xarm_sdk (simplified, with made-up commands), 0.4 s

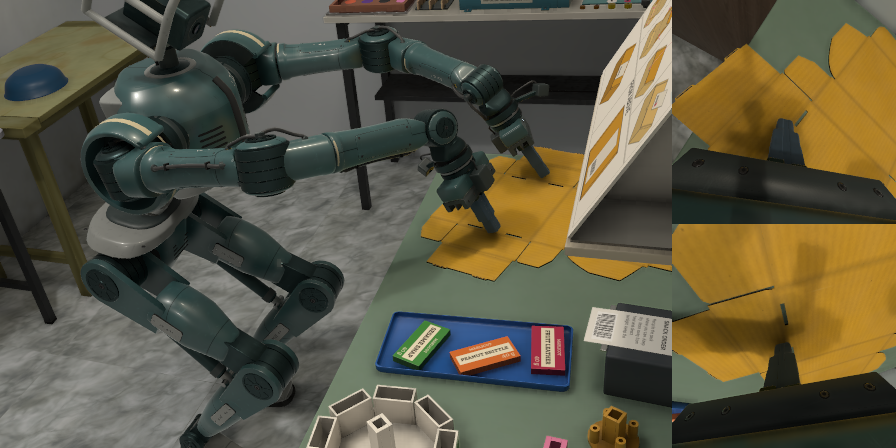R 657 -53 762, 43 2 -90, 22 97 12, 0. L 713 156 760, 53 1 -85, 25 -96 14, 0. Base. Camera 907 -1183 1529, -37 76 -53, 92 36 -14
right.set_servo_cartesian([656.8, -53.0, 762.5, 172.3, 24.4, 163.8])
right.set_gripper_position(0)
left.set_servo_cartesian([713.1, 156.1, 759.6, 170.4, -30.8, 19.4])
left.set_gripper_position(0)
base.move(0.0, 0.0, 0.0)

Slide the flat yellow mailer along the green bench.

right.set_servo_cartesian([656.1, -52.3, 755.7, 172.2, 24.5, 163.8])
right.set_gripper_position(2)
left.set_servo_cartesian([713.1, 156.1, 752.6, 170.4, -30.8, 19.4])
left.set_gripper_position(2)
base.move(0.0, -0.3, 0.0)
